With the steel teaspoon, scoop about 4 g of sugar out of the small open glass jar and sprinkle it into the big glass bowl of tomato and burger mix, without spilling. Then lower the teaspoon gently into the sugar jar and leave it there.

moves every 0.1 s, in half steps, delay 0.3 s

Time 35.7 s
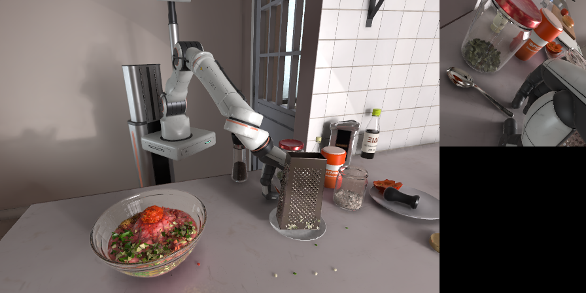C521 R544609403501600498598500519009t525545655i525588656m509562605r486557593l470555585e470501478

Rt500505500i500496501
hold
hold
Rt500503500i500496501
hold
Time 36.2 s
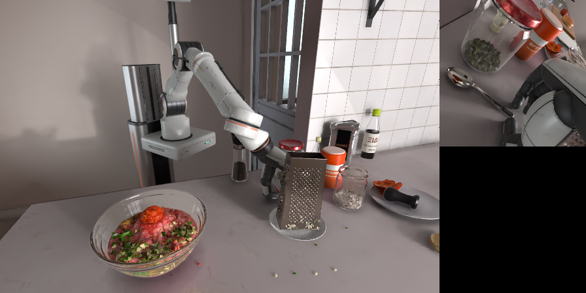C521 R544609403501600498598499519004t525548655i525585656m509562605r486557593l470555585e470501478

Rt500502500i500496501
Rt500503500i500497501
Rt500503500i500497501
Rt500504500i500497501
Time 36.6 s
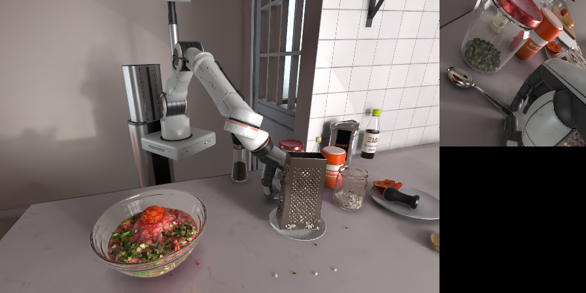C521 R544609403501600498598499519000t525551655i526581656m509562605r486557593l470555585e470501478

Rt500504500i500497501
Rt500499500i500500501
Rt500502498i500498499r500500499l501500499
Rt500503498m500500497r500500497l501501497
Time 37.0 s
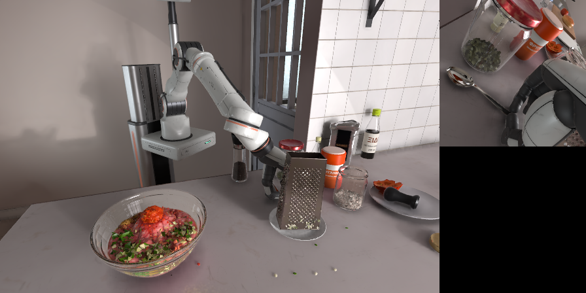C521 R544609403501600498598500519000t525555655i526577656m509562605r486557593l470555585e470501478

Rm500500496r500500496l501501496
Rm500500496r500500496
Rm500500497r500501497l500501498
hold
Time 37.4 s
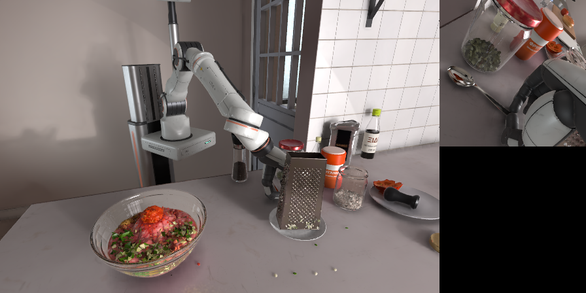C521 R544609403501600498598500519000t525554654i526577655m509562602r486558590l470556582e470501478

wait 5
Rm499500499l500500499
hold
hold
Rl501500500
hold
hold
hold
R497502503
R497500503
R497498503
R500496503
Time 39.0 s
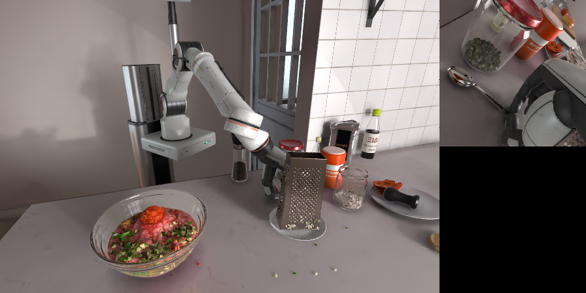C521 R544609403501600498598500519000t525554654i526577655m509562598r486558588l470557579e470501478

R500492503
R500486503
R498484501i501496499
R498488501
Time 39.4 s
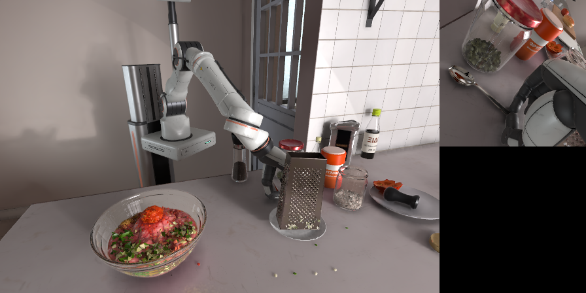C521 R544608403501600498598500519000t525555654i526578656m509562598r486558588l470557579e470501478

Rt501504498
Ri500496497m500500499r500500499l500500499
Rt501505498i501495497
hold
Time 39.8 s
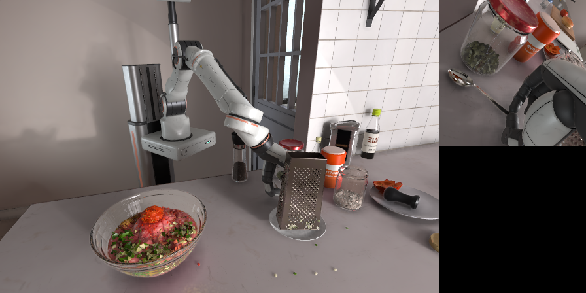C521 R544606403501600497598500519000t525555654i527577657m509562598r486558588l470557579e470500479

R498490501t500506498i501494496m500500498r500501498l501500499
R498478501
R498460501t500507497i501492495m500501498r499501498l500500498
R500450503
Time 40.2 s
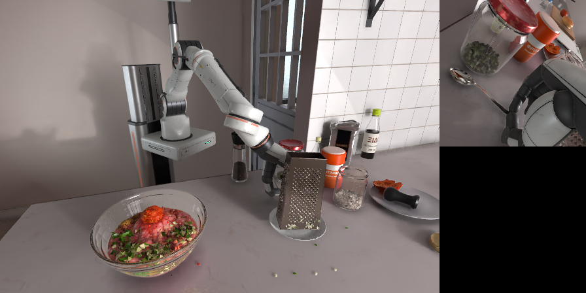C521 R544606403501600498598500520000t525555654i527577657m509562597r486558586l469557578e470500479

R500450503t501508496i502491495m500501498r500501498l500501498
R500460503
R498476501t501509496i502490494m500500498r500501498
R498490501
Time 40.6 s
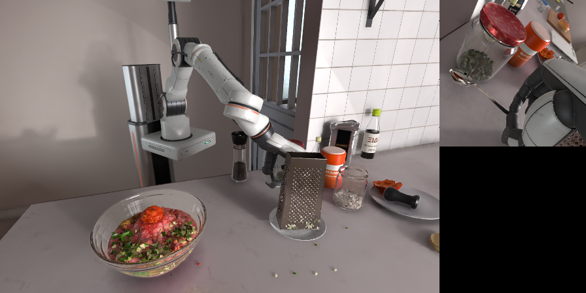C521 R544597403501600497598500519000t525555654i526577657m509563595r486559584l469557576e469497481

Rt501510495i502489493m500500498r499500498l501501499
hold
Rt501511495i502488493m500501498r500501498l500501498
R497488503
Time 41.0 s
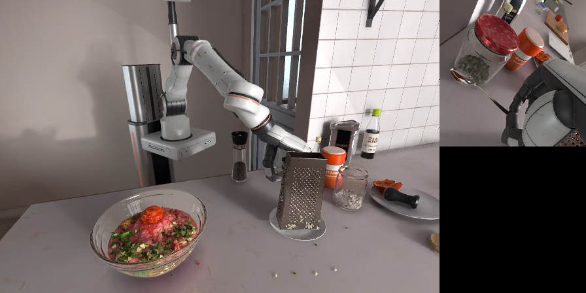C521 R544594403501600497598500520000t525555654i526577657m509563593r486560582l469558575e469496482

R497476503497498500500
R498454501494496500500i503487492m500500498r500500499
R500436503492492499500
R503414500487490498500
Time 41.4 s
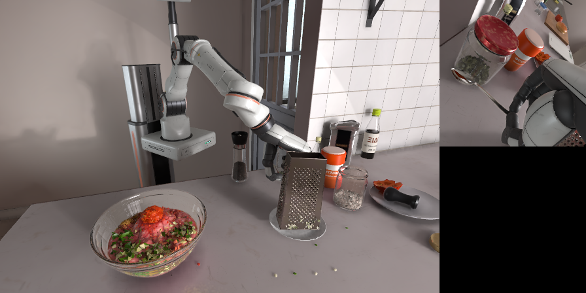C521 R544591403501600497598500520000t525555654i526578657m509564591r486561580l469559573e468495482

R509404498485490495500
R518398493479490491500
R525404489475490490500
R535410486471490488500
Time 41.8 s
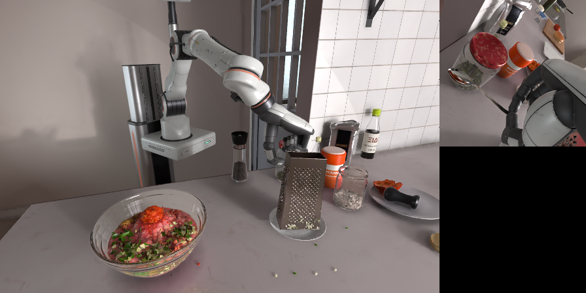C521 R545574402504599487596500526000t525555654i527578657m509564589r486561580l469559573e466489488

R541422483470492486500
R545436482470494486500
R548446482468494485500
R551458482467494483500
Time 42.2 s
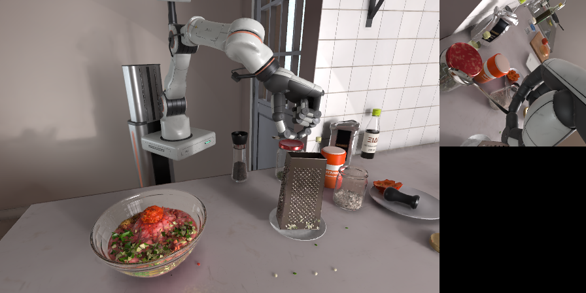C521 R553555397513594468594498534000t525555654i527578657m509564589r486561580l469559573e465485493

R552466484467494483500
R551474485468494485500
R549478487466494485500
R548484488466492485500
